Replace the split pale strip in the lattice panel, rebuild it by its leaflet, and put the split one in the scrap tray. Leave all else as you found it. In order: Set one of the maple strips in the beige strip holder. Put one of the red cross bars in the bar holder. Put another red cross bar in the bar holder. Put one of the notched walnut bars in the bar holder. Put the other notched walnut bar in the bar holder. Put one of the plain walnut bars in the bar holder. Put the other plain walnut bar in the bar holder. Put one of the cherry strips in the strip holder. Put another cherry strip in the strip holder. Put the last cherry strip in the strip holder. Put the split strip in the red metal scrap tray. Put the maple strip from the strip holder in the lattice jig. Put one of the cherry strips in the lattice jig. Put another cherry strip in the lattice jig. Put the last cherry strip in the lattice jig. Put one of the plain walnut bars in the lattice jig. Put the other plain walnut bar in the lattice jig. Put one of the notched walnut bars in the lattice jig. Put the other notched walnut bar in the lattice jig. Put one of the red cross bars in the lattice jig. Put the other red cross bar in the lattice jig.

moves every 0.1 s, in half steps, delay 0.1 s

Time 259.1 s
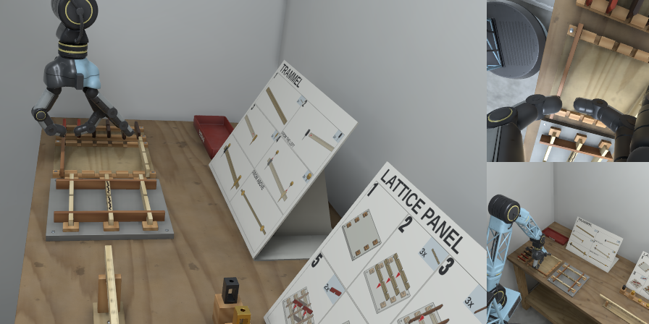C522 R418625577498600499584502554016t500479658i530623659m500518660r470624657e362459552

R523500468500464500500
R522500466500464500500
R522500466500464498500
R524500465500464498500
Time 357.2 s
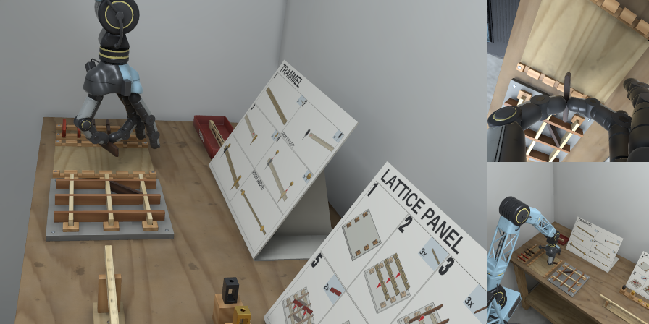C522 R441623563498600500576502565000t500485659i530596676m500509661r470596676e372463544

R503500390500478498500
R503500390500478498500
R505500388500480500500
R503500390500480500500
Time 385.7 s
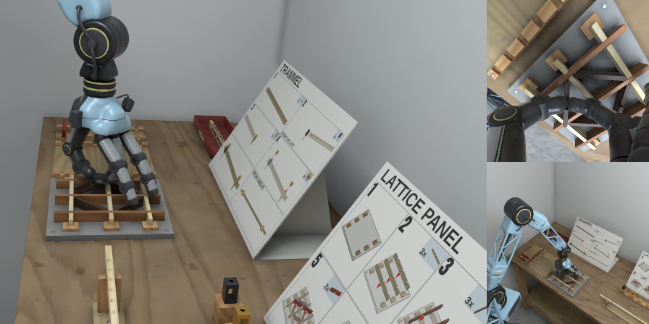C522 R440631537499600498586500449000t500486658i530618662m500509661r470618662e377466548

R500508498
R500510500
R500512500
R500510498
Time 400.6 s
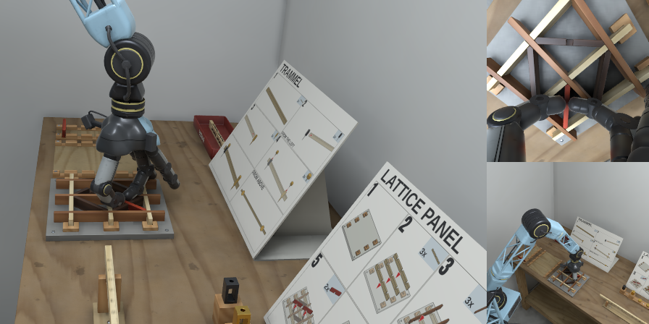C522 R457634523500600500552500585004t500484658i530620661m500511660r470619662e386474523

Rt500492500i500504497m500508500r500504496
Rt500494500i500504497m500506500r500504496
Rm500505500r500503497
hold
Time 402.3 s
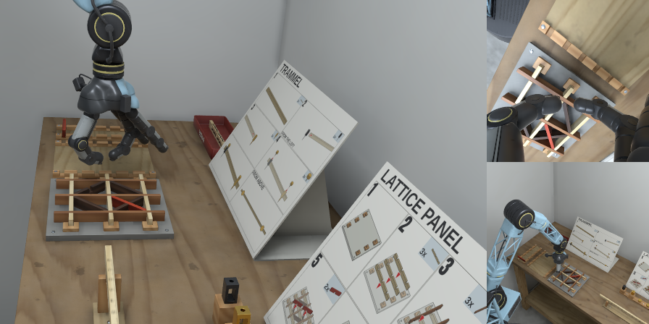C522 R440626555500600499571500571017t500479658i530625657m500519660r470625657e372463544

R449500594500520500500
R450500596500520502500
R452500596502520502500
R451500592502520500500
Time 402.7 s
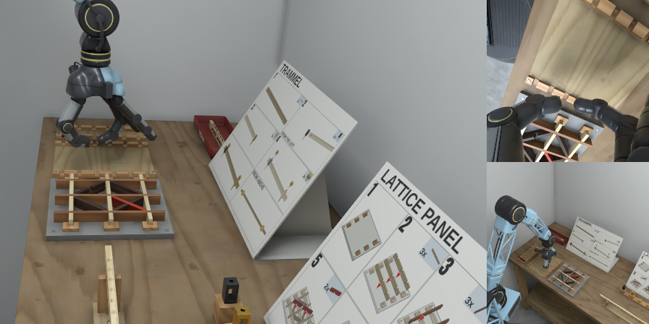C522 R431626573500600499579500561017t500479658i530625657m500519660r470625657e368462552

R451500592500520500500
R449500594500520500500
R449500594502520500500
R451498594502520502500
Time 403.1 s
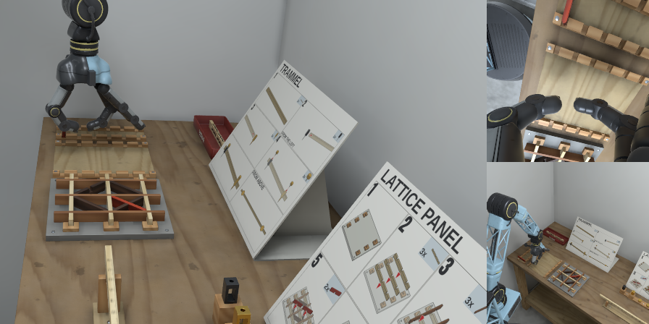C522 R420626593501600499588500548016t500479658i530625657m500519660r470625657e362461563

R451498594500518502500
R451500594500518500500
R451502592502520500500
R459510580502518500500
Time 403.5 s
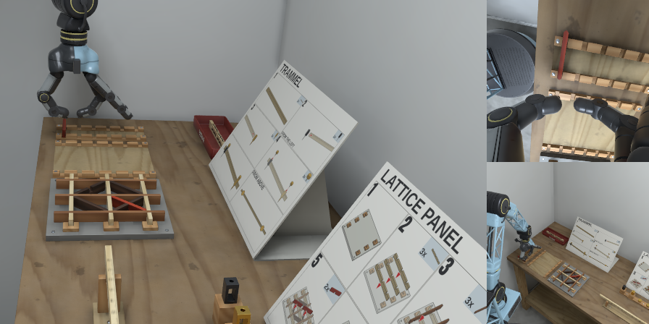C522 R408626616501600499595500532016t500479658i530625657m500519660r470625657e356461576

R468520562502512500500
R480528538500506502500
R491528516
R498518502502502500500
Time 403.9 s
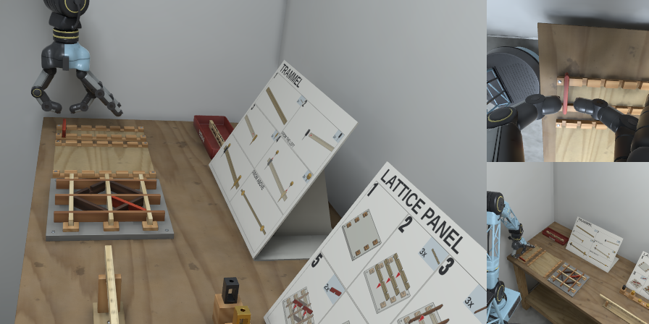C522 R402630627500600499597500524016t500479658i530625657m500519660r470625657e357465584

R500506500
hold
hold
R500510498
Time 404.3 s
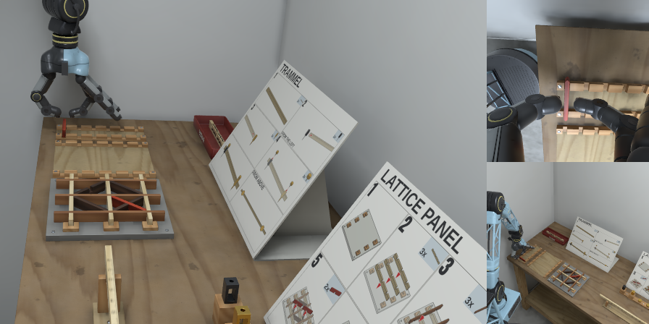C522 R402632627500600500597500524016t500479658i530625657m500519660r470625657e357465584

R500518498500498500500
R502524500
R500522500
R500512498
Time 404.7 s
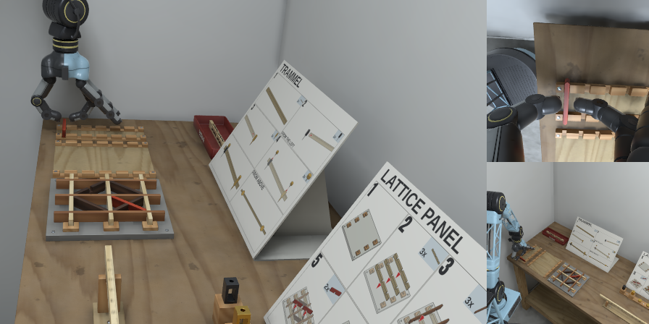C522 R402635627500600500597500524016t500479658i530625657m500519660r470625657e359466586

R500504498
hold
hold
Rm500498500
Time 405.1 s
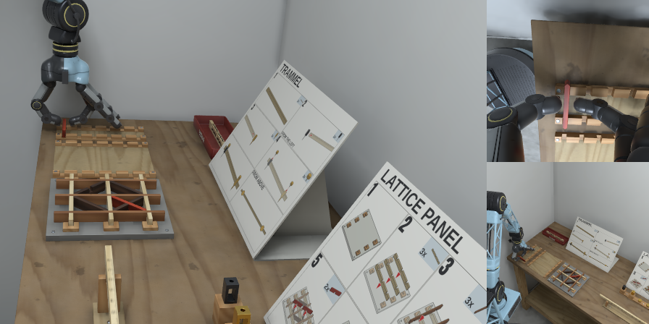C522 R402637627500600500597500524016t500479658i530625657m500519660r470625657e360467587

Rt500504500m500495500
Rm500495500
Rt500505499m500495500
Rt500504499m500495500
Rt500504500m500495500
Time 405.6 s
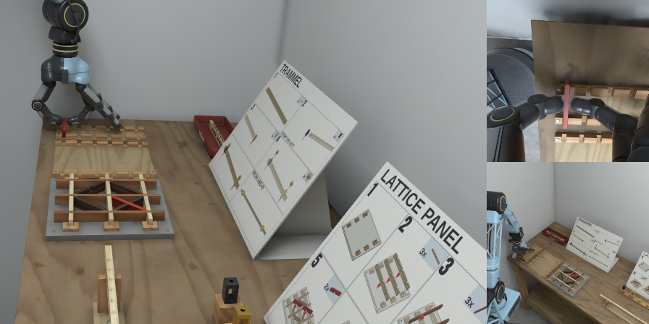C522 R402637627500600500597500524007t500483658i530625657m500513660r470625657e360467587

Rt500504500m500495500
Rt500501500m500496500
Rt500502498i500499501m500495497r500499501
Ri500497503r500497503
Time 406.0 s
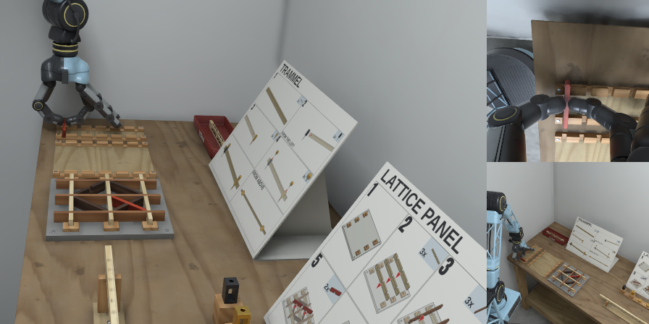C522 R402637627500600500597500524002t500485659i530624657m500510661r470625657e360467587

Rt500504498i500496504m500494497r500495504
Ri500496504r500495504
R500500500t500504498i500496503m500494497r500496503
R500490500i500497502m500493497r500494505
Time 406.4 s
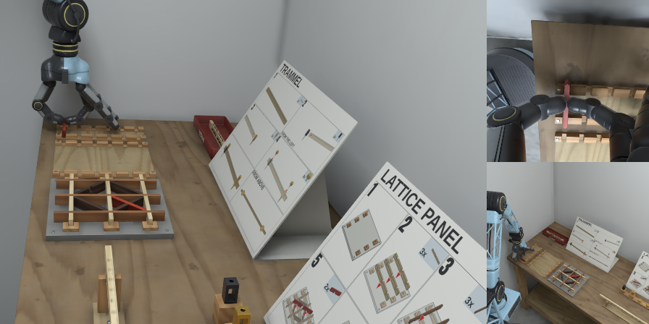C522 R402636627500600500597500524001t500485658i530620661m500509660r470619661e360467587

R500480500t500505497i500496503m500493496r500492506
R500470500i500493505m500492495
R500468500t500506497i500492505m500491495
R500468500i500493504m500490495r500496503
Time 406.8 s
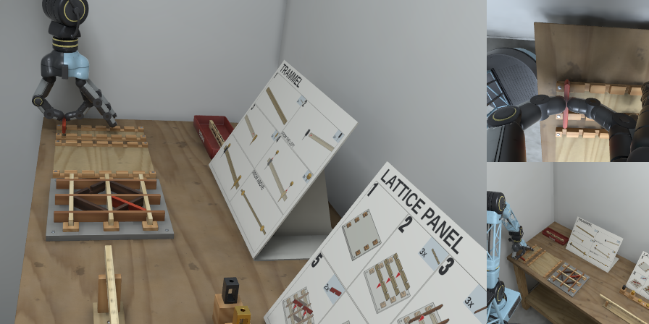C522 R402633627501600500597499524001t500485658i530615665m500509660r470612667e358465585

R502468498t500507496i500493504m500490494r500495503
R507468481500496502500t500508496i500493504m500489494r500495503
R515468461500490502500i500494504m500488493r500496502
R525478433500484500500t500509495i500493504m500487492r500495503
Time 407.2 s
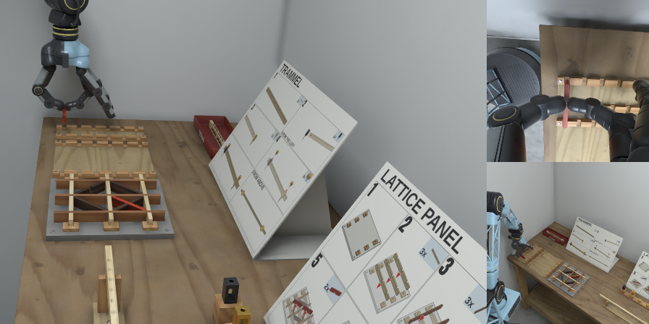C522 R403625624500600500596500527000t500485658i530605671m500509661r470607671e354461577

R531490411498478500500i500494503m500486492r500494503
R537498400498476500500i500494503m500486491r500494503
R539500398500476500500i500496502r500495503
R537500398500476500500i500497502r500495502
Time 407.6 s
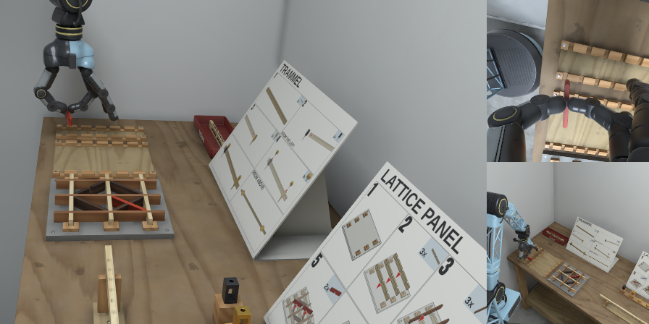C522 R410623605500600500591500542000t500485658i530598675m500509661r470600674e356459566

R537500398498476500500
R537500398498474500500
R537500398500474500500i500499500r500498501
R537500398500476500500
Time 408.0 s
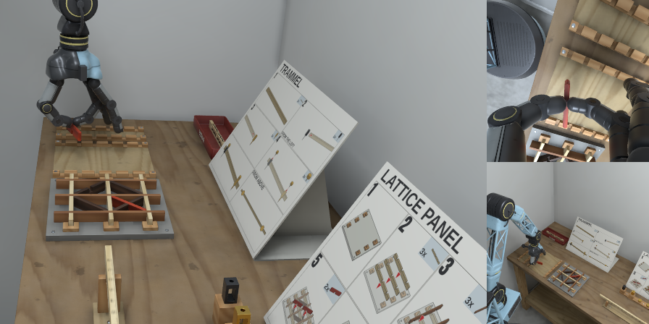C522 R418623584500600500581500559000t500485658i530596676m500509661r470596676e359458555

R539500398498476500500
R539500398498476498500
R537500398498476498500
R537500398498476500500
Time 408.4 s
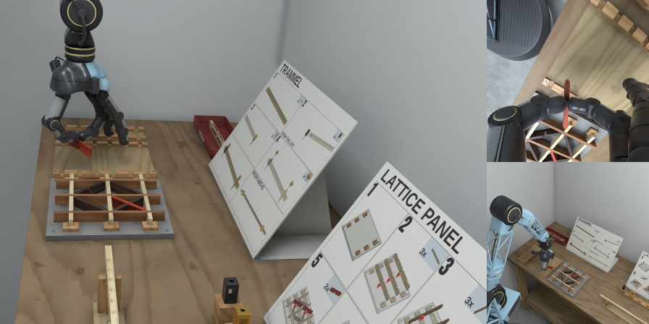C522 R426623564500600501571500571000t500485658i530595676m500509661r470594676e362459547

R537500400500476500500
R535504411500478498500
R525512425498482498500
R518520452498488500500
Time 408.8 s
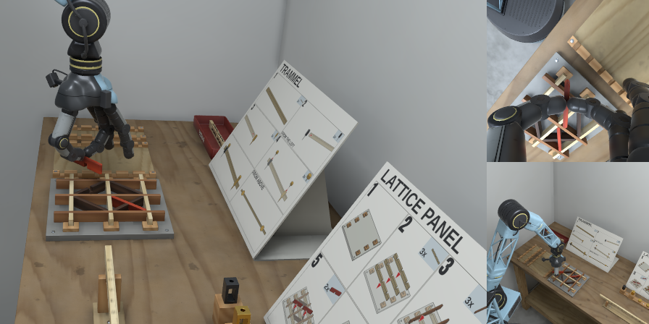C522 R433623543500600501557499582000t500485658i530595676m500509661r470594676e366460537

R508526478498494500500
R503518493
hold
hold
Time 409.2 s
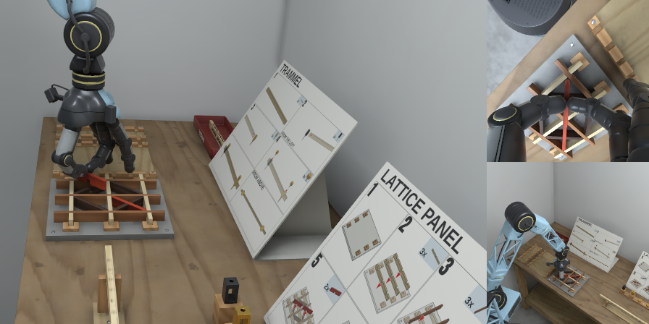C522 R436628536500600500552500586000t500485658i530595676m500509661r470594676e371463533

hold
Ri500507497r500507496
Ri500509496r500509496
Ri500509496r500509496
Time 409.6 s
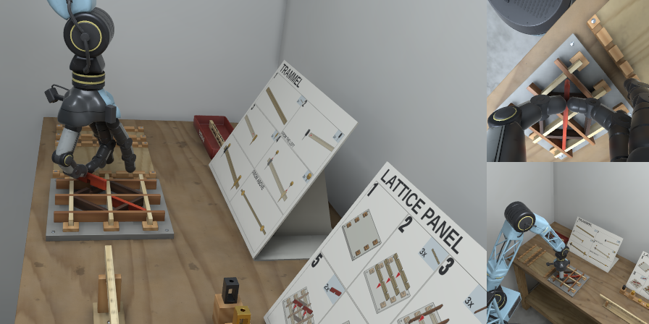C522 R436628536500600500552500585000t500485658i530598675m500509661r470597675e371463534

Ri500508495r500508495
Ri500508495r500508495
Ri500508495r500508495
Ri500508495r500508495
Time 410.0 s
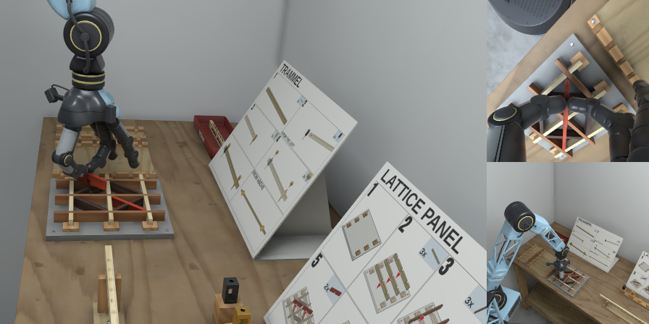C522 R436628536500600500552500585000t500485658i530609669m500509661r470608669e371463534

Ri500508494r500508494
hold
hold
R500504500495500493500
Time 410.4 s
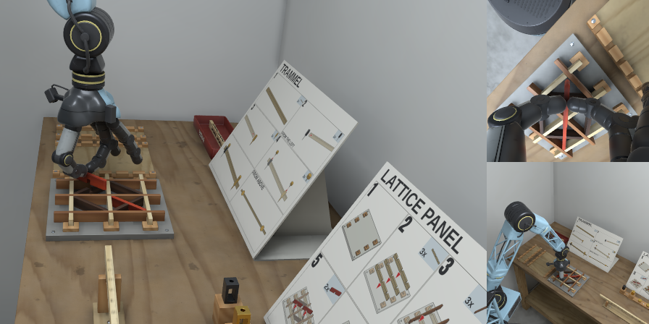C522 R436628536500600500552500585000t500485658i530617663m500509661r470617663e371463534

R500506500491500485500
R498508502494500487500
R498508500
R498508500
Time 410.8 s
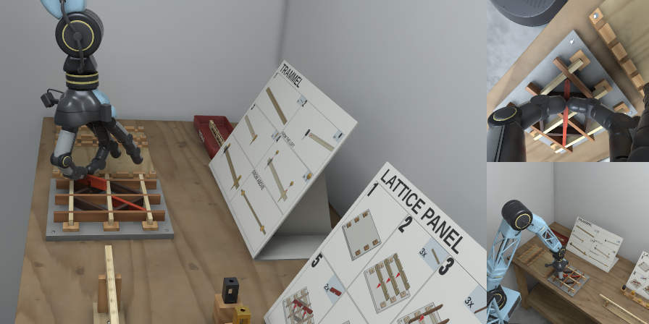C522 R436629536507600496552500585000t500485658i530618662m500509661r470618662e369462537

R496506503
hold
R496502501500500502500
R498502500503500506500
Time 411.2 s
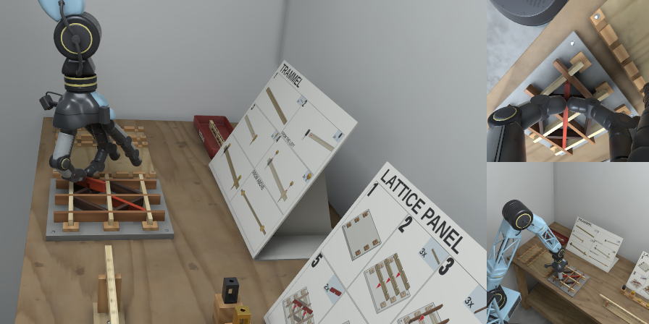C522 R435630537507600496552500585000t500485658i530618662m500509661r470618662e370462538

R500504500506500509500
R502508500506500509500
R502510500506500509500
R500510500
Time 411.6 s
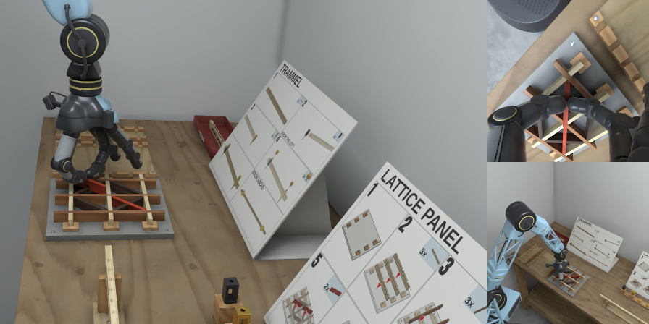C522 R436631536502600499552500585000t500485658i530618662m500509661r470618662e372464535

R500510500
R500510500
R500510500
R500510500
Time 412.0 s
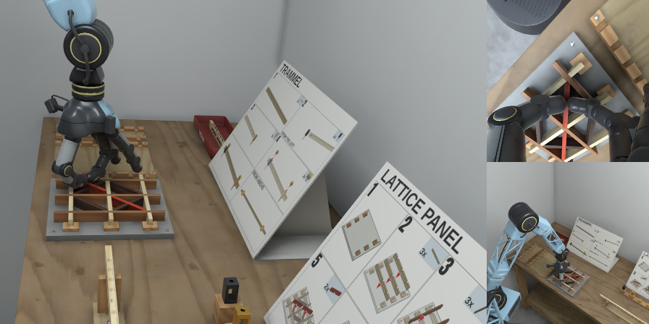C522 R436634536500600500552500585000t500485658i530618662m500509661r470618662e375466533

R500508500
R500506500
hold
Rt500507496i500507494r500507494
hold
